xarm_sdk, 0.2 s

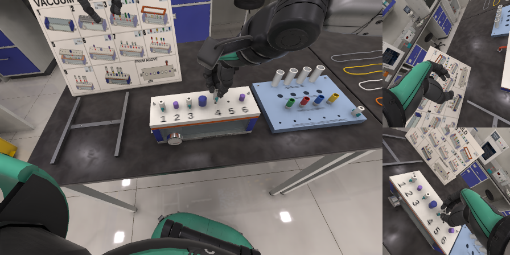R 446 61 961, 2 1 -100, 70 71 2, 5, tips 15 36 124, 24 57 125, 6 54 126, -10 43 56, -22 42 51. L 507 351 1087, 0 0 -100, -94 34 0, 36, tips 15 -21 124, 24 -72 125, 7 -73 125, -10 -40 66, -22 -39 59. Base. Head 17 46. Camera 154 24 1231, 52 21 -83, 29 -96 -5
right.set_servo_cartesian([446.1, 61.0, 961.1, 178.9, 0.7, 135.5])
right.set_gripper_position(46)
right.move_thumb(15.1, 35.6, 124.3)
right.move_index(24.1, 57.5, 125.0)
right.move_middle(6.3, 54.0, 125.6)
right.move_ring(-9.7, 42.6, 55.9)
right.move_little(-22.1, 42.0, 50.8)
left.set_servo_cartesian([506.9, 351.3, 1086.6, -179.8, 0.0, -110.0])
left.set_gripper_position(320)
left.move_thumb(14.7, -21.3, 124.3)
left.move_index(24.1, -72.1, 125.3)
left.move_middle(6.6, -72.7, 125.4)
left.move_ring(-9.9, -39.9, 65.9)
left.move_little(-21.7, -39.5, 59.0)
base.move(0.0, 0.0, 0.0)
head.move(17.2, 45.8)

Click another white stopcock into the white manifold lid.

right.set_servo_cartesian([446.3, 61.0, 955.7, 179.1, 0.9, 136.7])
right.set_gripper_position(0)
right.move_thumb(15.0, 47.5, 120.3)
right.move_index(23.1, 53.6, 123.9)
right.move_middle(6.0, 47.1, 122.4)
right.move_ring(-9.8, 42.4, 55.9)
right.move_little(-21.5, 41.2, 51.6)
left.set_gripper_position(319)
left.move_thumb(14.8, -21.4, 124.3)
left.move_index(24.0, -71.7, 125.3)
left.move_middle(6.6, -72.8, 125.4)
left.move_ring(-9.9, -39.9, 65.8)
left.move_little(-21.3, -39.6, 58.6)
